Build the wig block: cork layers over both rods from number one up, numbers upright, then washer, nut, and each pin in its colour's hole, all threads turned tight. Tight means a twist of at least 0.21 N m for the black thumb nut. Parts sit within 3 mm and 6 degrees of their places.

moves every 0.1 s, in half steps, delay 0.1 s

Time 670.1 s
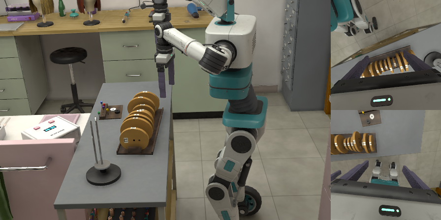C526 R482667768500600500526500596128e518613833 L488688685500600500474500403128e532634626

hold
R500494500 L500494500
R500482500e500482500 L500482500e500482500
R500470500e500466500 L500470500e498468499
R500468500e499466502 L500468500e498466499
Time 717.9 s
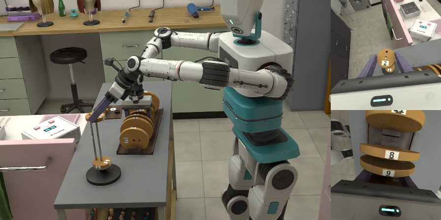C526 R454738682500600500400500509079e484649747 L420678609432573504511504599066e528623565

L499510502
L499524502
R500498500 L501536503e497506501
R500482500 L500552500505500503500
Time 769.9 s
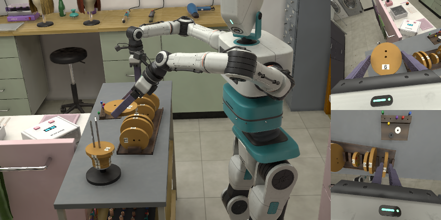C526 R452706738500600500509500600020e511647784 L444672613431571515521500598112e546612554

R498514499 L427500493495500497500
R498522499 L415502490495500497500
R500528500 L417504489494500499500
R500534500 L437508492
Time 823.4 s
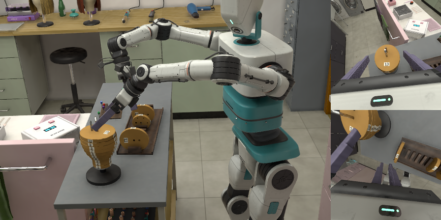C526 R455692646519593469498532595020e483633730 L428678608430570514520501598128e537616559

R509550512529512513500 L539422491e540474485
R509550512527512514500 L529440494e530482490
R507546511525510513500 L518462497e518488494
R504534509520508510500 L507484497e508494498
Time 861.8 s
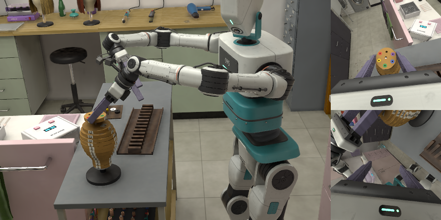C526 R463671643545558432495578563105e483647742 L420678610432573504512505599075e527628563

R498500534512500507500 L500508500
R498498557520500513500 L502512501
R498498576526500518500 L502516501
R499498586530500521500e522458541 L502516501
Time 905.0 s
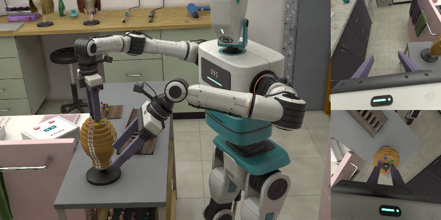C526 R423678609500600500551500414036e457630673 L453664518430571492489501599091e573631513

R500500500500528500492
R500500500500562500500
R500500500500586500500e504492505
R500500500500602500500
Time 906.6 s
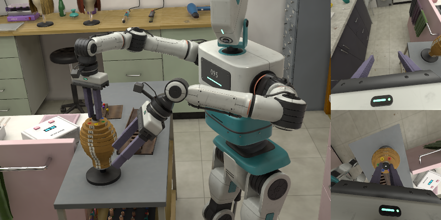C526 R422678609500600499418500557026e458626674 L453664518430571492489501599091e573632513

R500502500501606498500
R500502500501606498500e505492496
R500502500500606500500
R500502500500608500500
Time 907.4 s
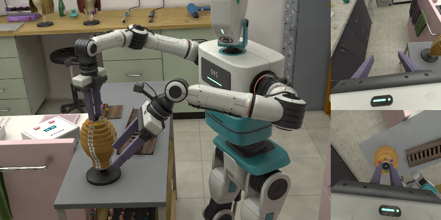C526 R423678609500600500563500578026e459624673 L453664518430571492489501599091e573631513

R500502500500608500500
R500504500500604500500
R499504502500592500500e502492497
R500504500500576500500
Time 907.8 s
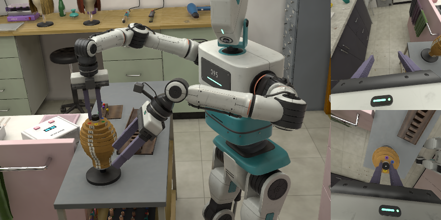C526 R422678609500600500600500509026e460622673 L453664518430571492489501599091e573631513

R500502500500544500500
hold
hold
R500502500500502500510
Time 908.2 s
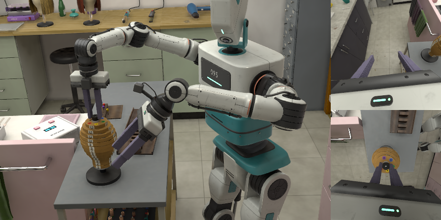C526 R422678609500600500598500481025e460621673 L453665518430571492489501599091e573632513

R500502500500498500500
R500502500500468500500
R500502500500436500500
R500500500500414500500e498504499
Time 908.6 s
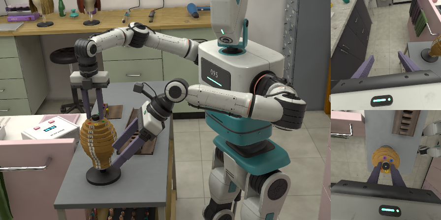C526 R422679609500600500600500497035e460621673 L453664518430571492489501599091e573632513

R500498500500400500500
R500498500500394500500
R499500502500392500500e496506500
R500500500500392500500
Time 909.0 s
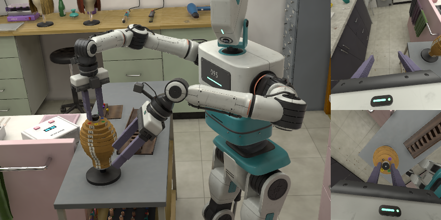C526 R422679609500600500574500567035e459623674 L453664518430571492489501599091e573632513

R500500500500394500500
R500500500500394500500e498506499
R500500500500392500500
R500500500502392501500
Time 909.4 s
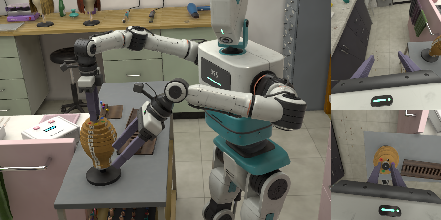C526 R422679609500600500501500600035e459625674 L453665518430571492489501599091e573632513

R500500500500394500500e498504499
R500500500500394500500
R500500500500394500500
R500500500500392500500
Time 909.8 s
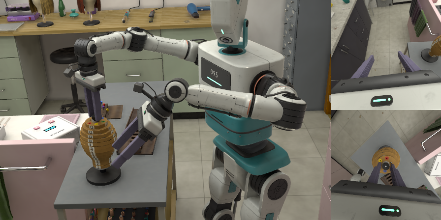C526 R423679609500600500427500568035e458626674 L453664518430571492489501599091e573631513

R500500500500392500500e500502500
R500500500500394500500
R500498500500394500500
R500500500500392500500e501502503
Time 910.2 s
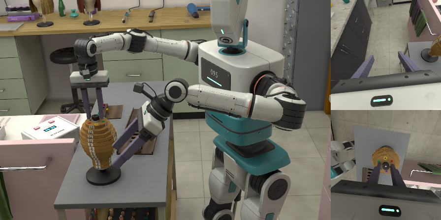C526 R423679609501600500400500493035e458627673 L453665518430571492489501599091e573632513

R500500500499392502500
R500500500499394502500
R500500500500394500500
R500500500500394500500e499500497
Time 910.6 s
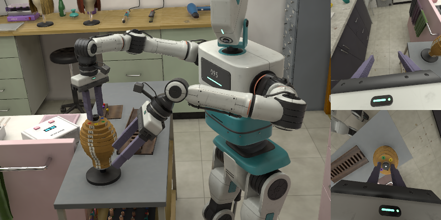C526 R423678609500600500437500422035e457629674 L453664518430571492489501599091e573632513

R500500500500392500500
R500500500500392500500
R500502500500396500500
R498500499500408500500e501500498
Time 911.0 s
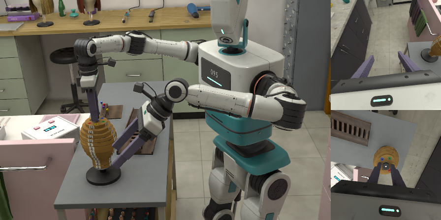C526 R423679609500600500515500401035e457630673 L453664518430571492489501599091e573632513

R500500500500424500492
R500498500499454502500
R500500500500488500500
R500500500500528500492
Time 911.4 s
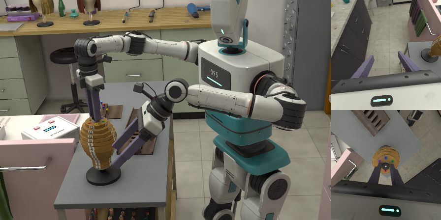C526 R422678609500600500557500418027e457630673 L453664518430571492489501599091e573631513

R500500500500564500492
R500500500500588500500e502494501
R500502500500600500500
R500502500500606500492
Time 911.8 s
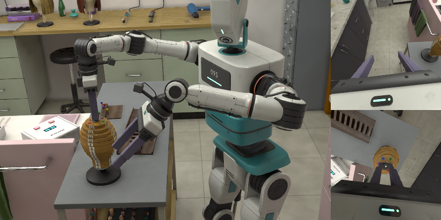C526 R422678609500600500509500400026e457630673 L453665518430571492489501599091e573632513

R500502500500608500500e502494501
R500502500500608500500
R500502500500606500500
R500502500500606500500e502494501
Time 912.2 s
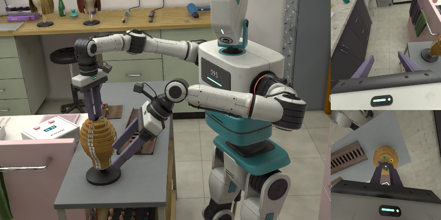C526 R422679609500600500433500426025e457629673 L453665518430571492489501599091e573632513

R500502500500608500500
R500502500500608500500
R500502500500606500500e502492501
R500502500500606500500
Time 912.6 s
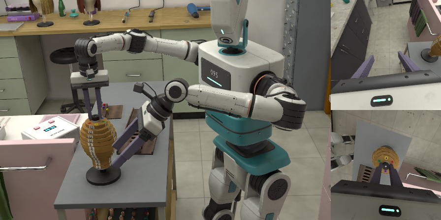C526 R422679609500600500400500499025e458628674 L453664518430571492489501599091e573632513

R500502500500608500500
R500502500500608500500
R500502500500606500500e503492499
R500502500500606500500
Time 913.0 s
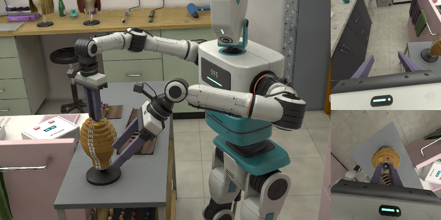C526 R422679609499600500431500572025e458627674 L453664518430571492489501599091e573632513

R500502500500608500500
R500502500498608499500e501492498
R500502500498608499500
R500502500500608500500
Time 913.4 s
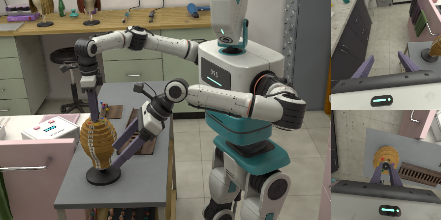C526 R422679609500600500506500600025e459625674 L453665518430571492489501599091e573631513

R500502500500608500500e503492499
R500502500500608500500
R500502500500608500500
R500502500500606500500e504492500
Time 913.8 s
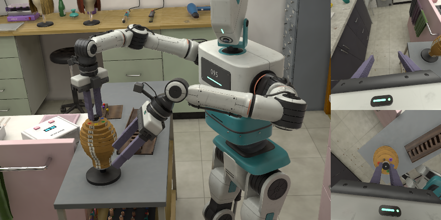C526 R422679609500600500578500563025e459623673 L453664518430571492489501599091e573631513

R500502500500604500500
R500504500500594500500
R500504500500578500500e504492500
R500502500500546500500
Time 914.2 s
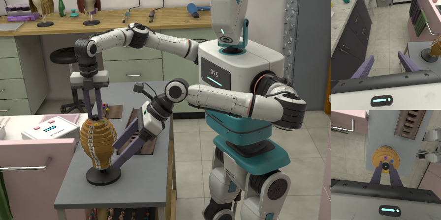C526 R422679609500600500600500494025e460622673 L453664518430571492489501599091e573631513

hold
hold
R500502500500500500510
hold
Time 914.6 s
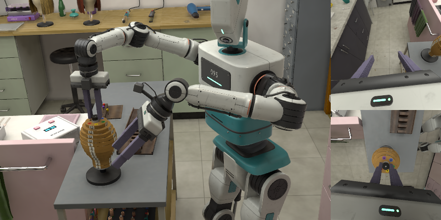C526 R422679609500600500598500482025e460621673 L453664518430571492489501599091e573631513

hold
hold
R500500500500496500500
R500500500500470500500
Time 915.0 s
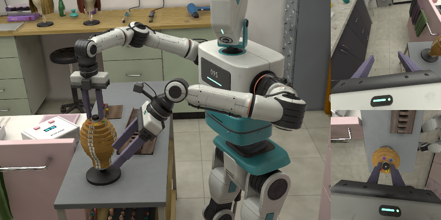C526 R422679609500600500598500481035e460621673 L453664518430571492489501599091e573631513

R500500500500440500500
R500500500500418500500
R500500500500404500500e498504499
R500500500500398500500
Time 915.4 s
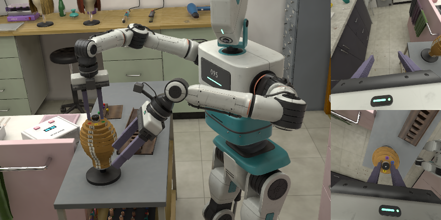C526 R422679609500600500598500522035e460623674 L453664518430571492489501599091e573631513

R500498500500398500500
R499500502500398500500
R497500501500398500500e498504499
R500500500500398500500
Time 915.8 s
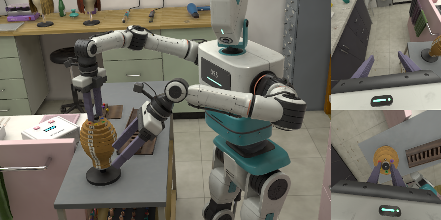C526 R422679609500600500545500589035e459624674 L453664518430571492489501599091e573632513

R501498498500398500500
R500500500502398501500
R500500500500398500500e498502499
R500500500500398500500
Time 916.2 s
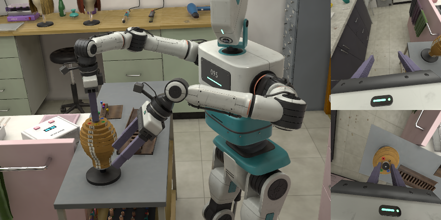C526 R422679609500600500478500598035e458626674 L453664518430571492489501599091e573632513

R500500500500398500500
R500500500500398500500
R500500500500398500500e501500498
R500500500502398501500
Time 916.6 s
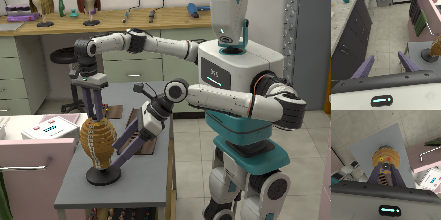C526 R422679609500600500411501545035e458627674 L453665518430571492489501599091e573631513

R500498500500400500500
R500500500500410500500
R500500500500428500500
R500500500500458500500
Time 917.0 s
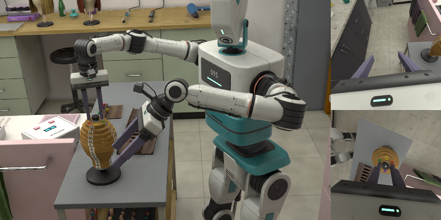C526 R422679609500600500403500475035e458628673 L453664518430571492489501599091e573632513

hold
hold
R500500500500500500492
hold
hold
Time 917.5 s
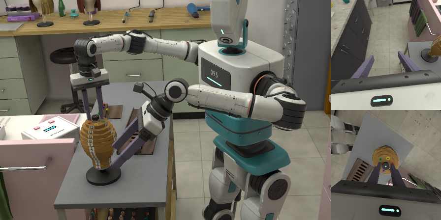C526 R422679609500600500407500464035e457629673 L453664518430571492489501599091e573632513

hold
R500500500500500500492
hold
R500500500500506500492e502492504
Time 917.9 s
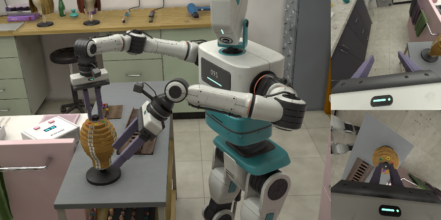C526 R422679609500600500407500463027e457629673 L453664518430571492489501599091e573632513

R500500500500530500500
R500502500500558500500
R500502500500578500500
R500502500500590500500
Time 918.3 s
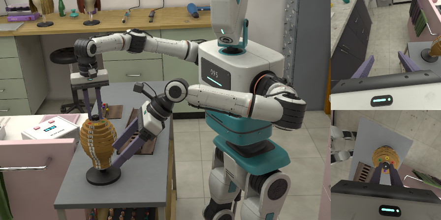C526 R422679609500600500401500485027e458628673 L453664518430571492489501599091e573631513

R500502500500598500500e501492498
R500502500500598500500
R500502500500598500500
R500502500500598500500e503492499
